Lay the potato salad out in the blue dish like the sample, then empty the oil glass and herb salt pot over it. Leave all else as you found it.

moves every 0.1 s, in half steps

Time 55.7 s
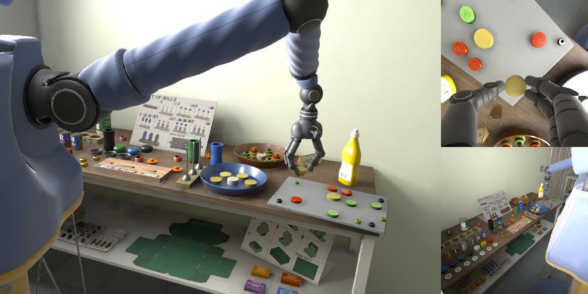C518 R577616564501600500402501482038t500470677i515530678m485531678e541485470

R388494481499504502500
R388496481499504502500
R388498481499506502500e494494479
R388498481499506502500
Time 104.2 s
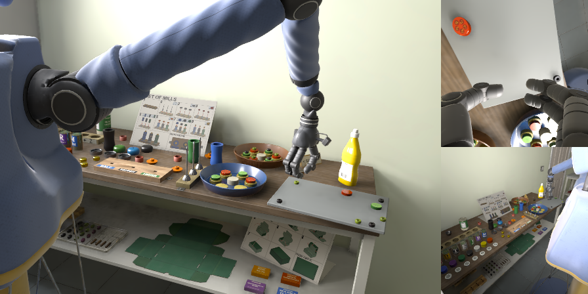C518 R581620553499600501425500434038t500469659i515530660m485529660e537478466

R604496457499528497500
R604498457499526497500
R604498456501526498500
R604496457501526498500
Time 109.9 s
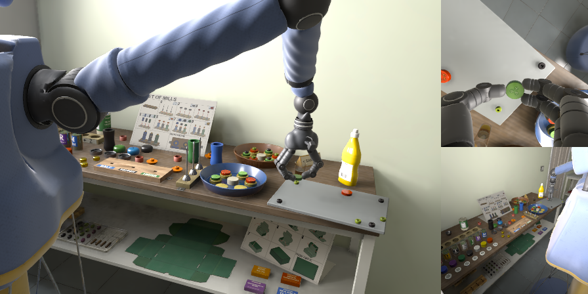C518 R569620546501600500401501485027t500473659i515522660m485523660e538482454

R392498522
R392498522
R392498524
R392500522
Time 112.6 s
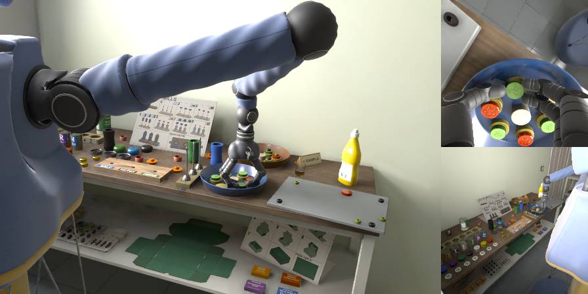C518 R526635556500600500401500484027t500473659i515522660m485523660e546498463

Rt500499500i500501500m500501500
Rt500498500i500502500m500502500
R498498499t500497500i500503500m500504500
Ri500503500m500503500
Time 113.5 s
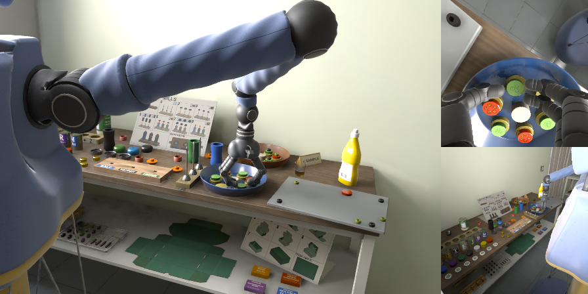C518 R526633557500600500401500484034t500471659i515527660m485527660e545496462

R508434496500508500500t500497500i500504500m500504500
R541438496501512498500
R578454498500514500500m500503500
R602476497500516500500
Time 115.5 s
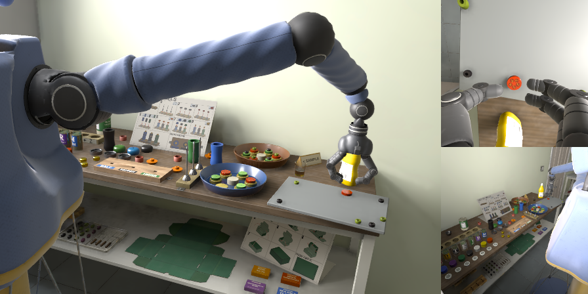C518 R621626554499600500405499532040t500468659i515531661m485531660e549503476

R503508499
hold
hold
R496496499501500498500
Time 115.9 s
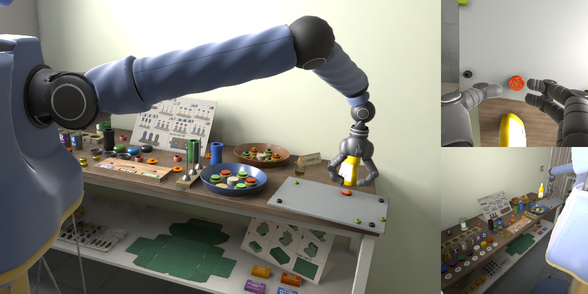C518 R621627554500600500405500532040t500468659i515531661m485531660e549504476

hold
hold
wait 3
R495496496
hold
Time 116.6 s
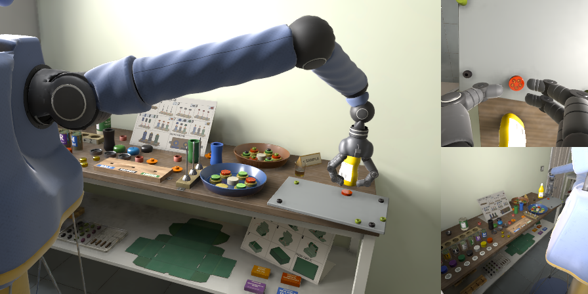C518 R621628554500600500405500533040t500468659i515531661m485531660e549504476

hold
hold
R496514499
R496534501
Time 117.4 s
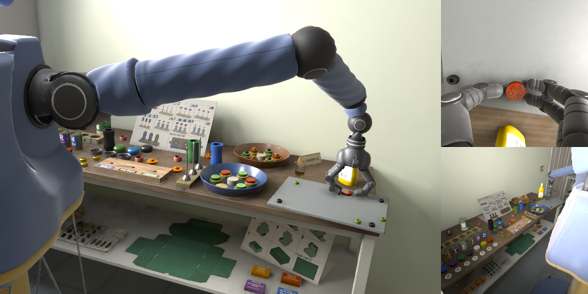C518 R621637554500600500405500532040t500468659i515531660m485531660e551510477

R496498499500500500500t500507500
Ri500495500m500495500
Ri500495500m500495500
R499498497t500497500i500495500m500500499
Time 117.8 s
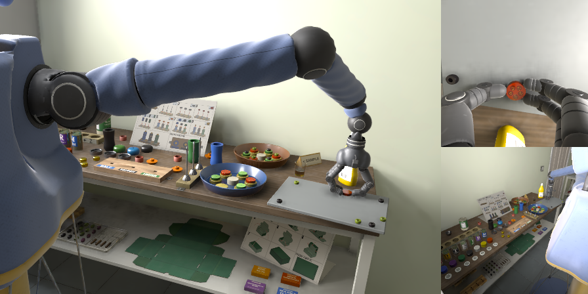C518 R621637554500600500405500532029t500474659i515524660m485526661e551510477

Ri500495500
Ri500498500m500501500
Rt500502499i500500499m500498500
Rm500497500
R497494497t500503499
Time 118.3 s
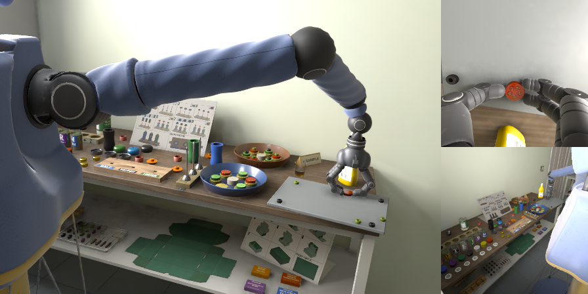C518 R621637554500600500405500533029t500472658i515523660m485526660e551510477

R497480497i500499500
R497464497
R494442498500502500500
R485428500500504500500e489464503
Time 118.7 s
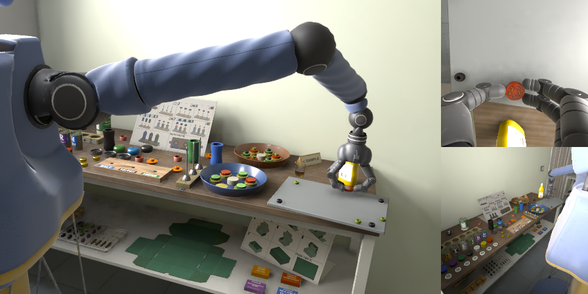C518 R621631554500600500406500533028t500473658i515522660m485525660e550506476

R453432502500504500500t500502500e478436497
R418446501500506500500e474428483
R391466499500506500500e479448468
R382484500499506502500
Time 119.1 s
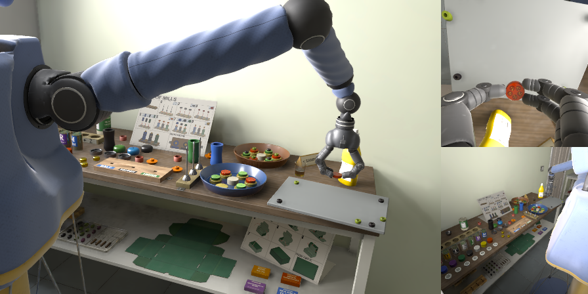C518 R606620555501600500407501537028t500473659i515522660m485525660e544492471

R382496500499506502500
R382498502501504503500
R380498502501504503500
R380496502499506502500
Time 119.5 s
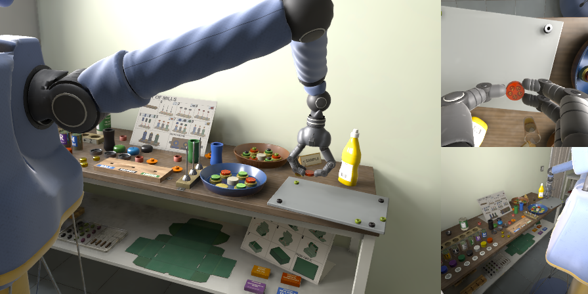C518 R582620555501600500408501540028t500473659i515522660m485525660e542488462

R380498500499506502500
R380498502499506502500e498498487
R382498502i500498500m500497499
R382498502499504504500
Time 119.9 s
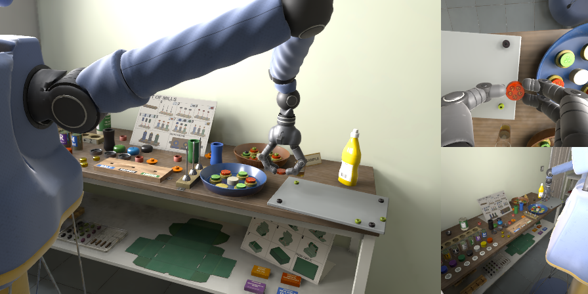C518 R557620556502600500410501544028t500474659i515522660m485525660e541486458

R381498504501506504500
R382498502501506503500
R382498502499506502500e501498515
R382500502499504502500e500492525
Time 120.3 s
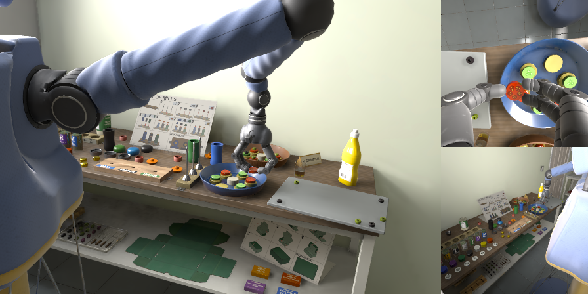C518 R533620557501600500412501548027t500473659i515522660m485524660e541487459

R386504502499504502500
R397510501501506503500
R424520501
R451524501499502502500
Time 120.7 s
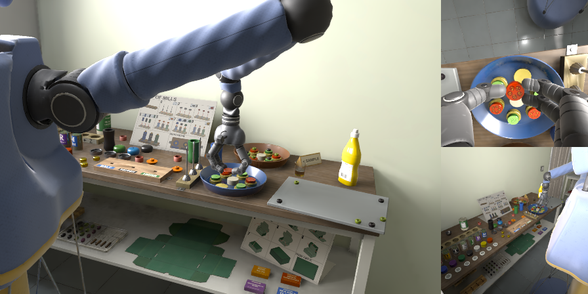C518 R512623557501600501414500551027t500473659i515522660m485524660e543490464

R475518500499502502500
R487506500
hold
hold
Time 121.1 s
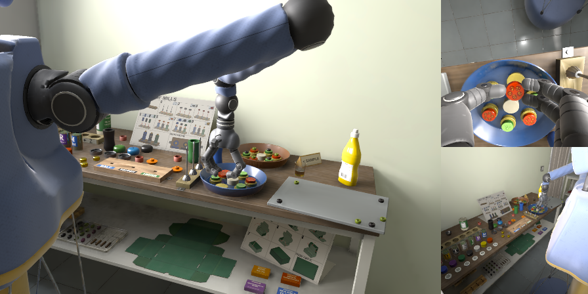C518 R509626557500600500414500552027t500473659i515521660m485524660e545493466

hold
R498498499
hold
hold
hold
R498498499
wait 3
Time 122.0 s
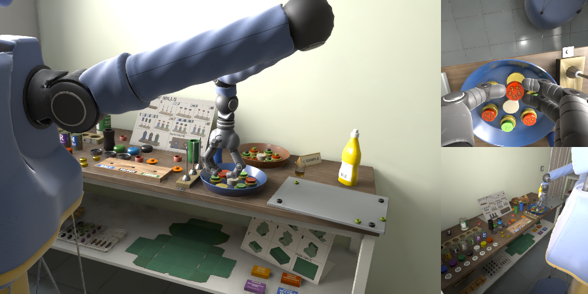C518 R509626558500600500414500552027t500473659i515521660m485524660e545493466

R498512499
R497528501
R497536501
R497534501
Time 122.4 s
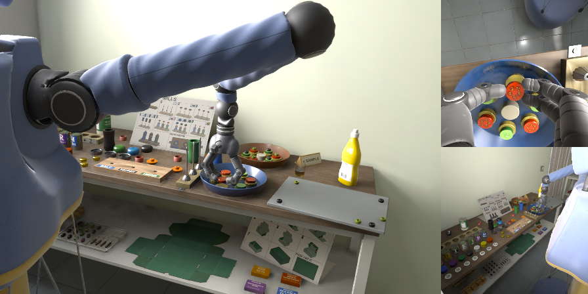C518 R509632558500600500414500552027t500473659i515521660m485524660e547498468

R496524499
R496514499
Rt500501500i500499500m500499500
R498502499t500499500i500501500m500501500
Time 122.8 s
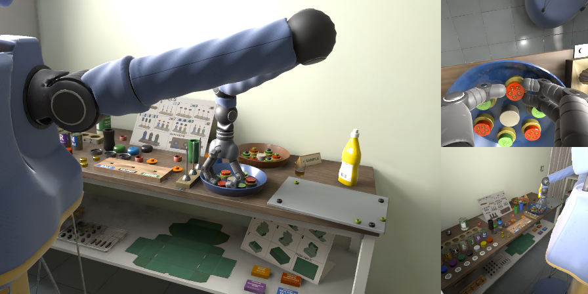C518 R509635558500600500414500552027t500473659i515522660m485524660e548501469

Rt500498500i500502500m500502500
Rt500496500i500504500m500504500
Ri500504500
R496496499t500499500i500505500m500502500
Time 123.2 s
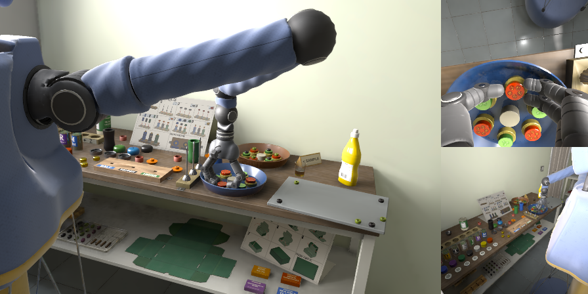C518 R509635558500600500414500552035t500470659i515525661m485528660e548501469

hold
hold
R498484499
R498470499
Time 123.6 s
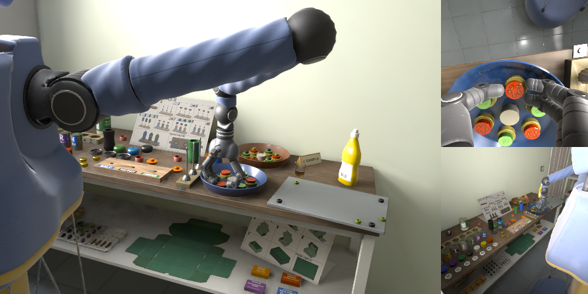C518 R509634558500600500414500552036t500470659i515528661m485528660e548501469

R498450499
R504438495t500506500i500495500m500496500
R532440485t500507500m500495500
R563452472i500494500m500495500
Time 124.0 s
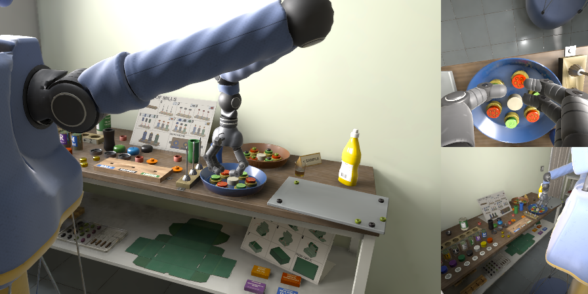C518 R513623556500600500414500552026t500476659i515524661m485525660e544492464

R585470462i500496500m500495500e468446444
R593484458t500497500i500499500m500499500
R596494457t500499499i500498499m500499499
R597498458t500502500m500499500
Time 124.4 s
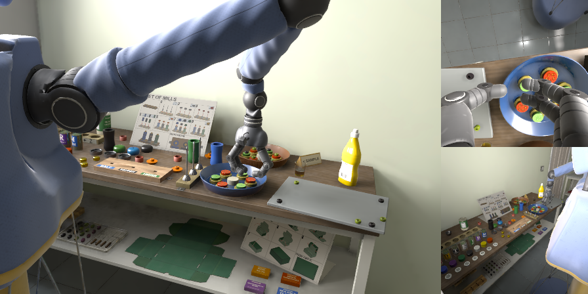C518 R533620547499600500414499551024t500475658i515521660m485522660e537482452

R598498456499500497500t500501499
R596500457t500501500i500498500m500498500
R589508459t500501500i500499500m500499500
R579516464t500502500
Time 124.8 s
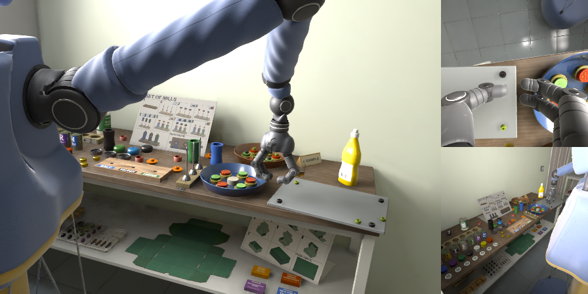C518 R553622539500600500414500551020t500477658i515520660m485520660e534478447

R555526473t500501500i500501500
R530528484
R513520493
R503506497
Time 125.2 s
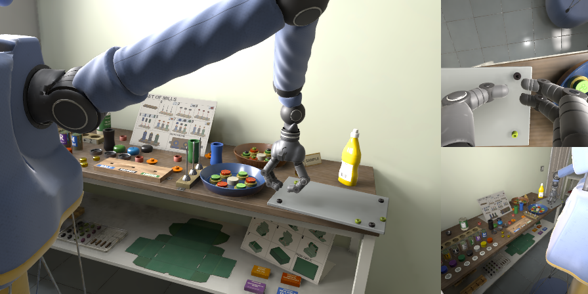C518 R560627536500600500414500551020t500478658i515521660m485520660e535480447

hold
hold
hold
R492518498
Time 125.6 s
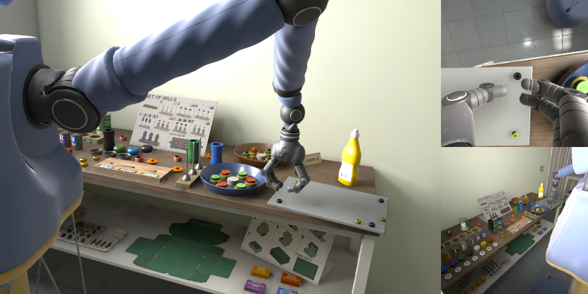C518 R560627536500600500414500552020t500478658i515521660m485520660e535480447

R487536496
R487542496
R490536497
R492522498
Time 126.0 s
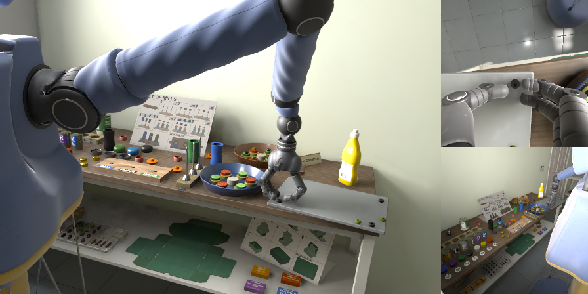C518 R558636535500600500414500552020t500478658i515521660m485520660e538485448

R494508498t500504500i500496500m500496500
R498500499t500505500i500495500m500495500
R499500497m500495500
Rt500503500i500495500m500495500
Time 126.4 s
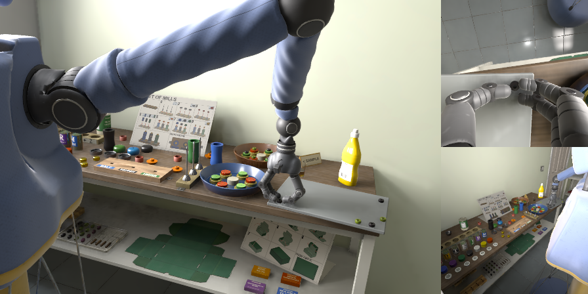C518 R558637535500600500414500552011t500483658i515516660m485516660e539486449

Rt500503500i500495500m500495500
Rt500498500i500501500m500495500
Ri500501500m500495500
R498498499m500495500
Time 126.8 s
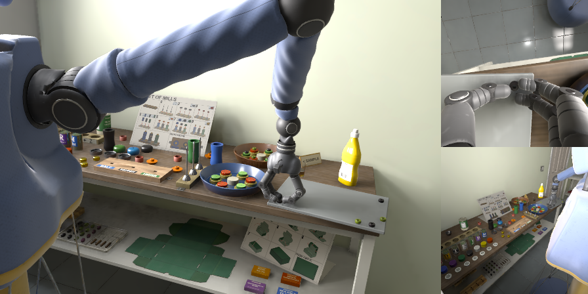C518 R558637535500600500414500551009t500481658i515516660m485510660e538486449

Rt500502500i500498500m500500499
R498494499t500503499
R498484499
R498470499i500498499
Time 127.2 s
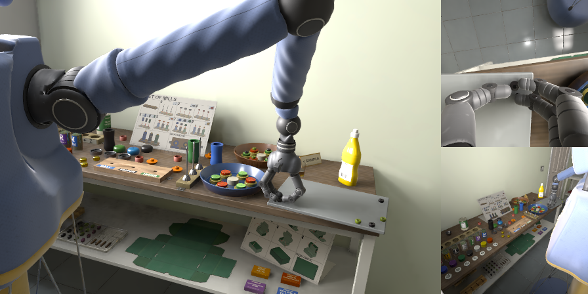C518 R558636535500600500414500551007t500483658i515515660m485510659e538485448

R498452499500502500500
R494438500500506500500
R474434515500512500500m500499500
R452440533500518500500
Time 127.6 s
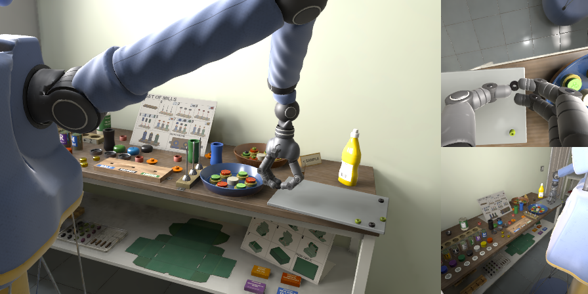C518 R554624538501600500418501557007t500483658i515515660m485510659e535480446

R430462549499518502500e508506519
R419480558499516502500
R414492561499516502500
R413496563500516500500
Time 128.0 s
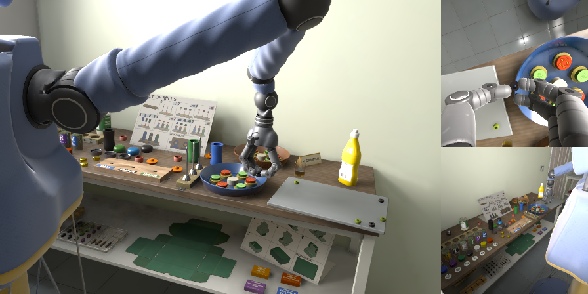C518 R538620550500600500425500567007t500483658i515515660m485509659e538483452

R412498560502516501500
R412498560502516501500
R422498555499514502500
R427500550499512502500e525546558
